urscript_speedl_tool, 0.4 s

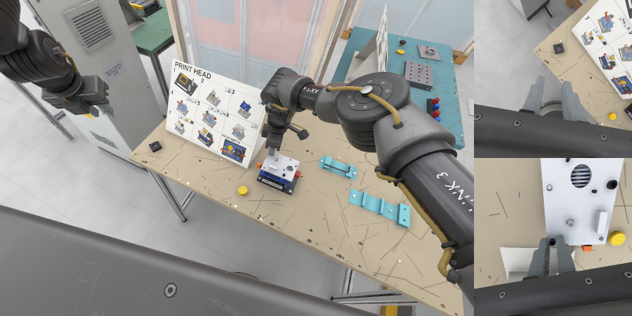R 127 616 464, 0 100 0, -27 0 -96, 12. L -353 384 418, -6 92 38, 99 0 15, 27. Base. Head 14 55. Camera 1579, 0 82 57, 100 0 0

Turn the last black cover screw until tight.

speedl(in_tool([0.000, -0.001, 0.000, 0.00, 0.00, -0.16]), a=5) # right
rq_move(254) # right
speedl(in_tool([0.000, 0.000, 0.000, 0.00, 0.00, 0.00]), a=5) # left
rq_move(193) # left
set_base([0.000, 0.000, 0.000])
set_head([0.00, 0.00])
